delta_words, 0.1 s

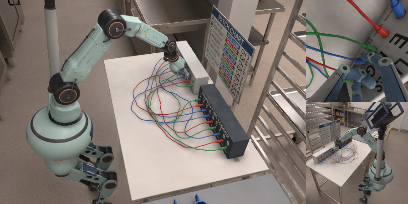R 181 980 1264, 41 90 11, 88 -43 22, 29, tips 0 28 100, 18 9 147, -18 9 146. Base. Camera 1037, 0 68 73, 100 0 0

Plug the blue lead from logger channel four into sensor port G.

R right 0 close 1t500500502i499500500m501500500 B500500500
